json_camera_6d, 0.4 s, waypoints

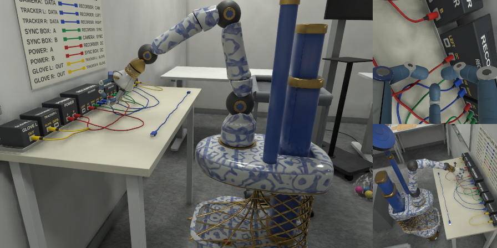R -320 -94 1081, -69 67 25, -35 -62 70, 23, tips 0 -20 132, 16 10 132, -17 10 132. Base. Camera 1156, 1 -94 -35
{"arm": {"position": [-0.320, -0.094, 1.081], "rotation": [-0.632, -0.401, -0.663, -0.347, -0.619, 0.704], "gripper": 0.023, "thumb": [0.000, -0.020, 0.132], "index": [0.016, 0.010, 0.132], "middle": [-0.017, 0.010, 0.132]}, "base": [0.000, 0.000, 0.000]}

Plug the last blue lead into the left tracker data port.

{"arm": {"position": [-0.248, -0.078, 1.030], "rotation": [-0.363, -0.290, -0.886, -0.722, -0.514, 0.464], "gripper": 0.023, "thumb": [0.000, -0.020, 0.133], "index": [0.016, 0.009, 0.133], "middle": [-0.016, 0.010, 0.132]}, "base": [0.000, 0.000, 0.000]}
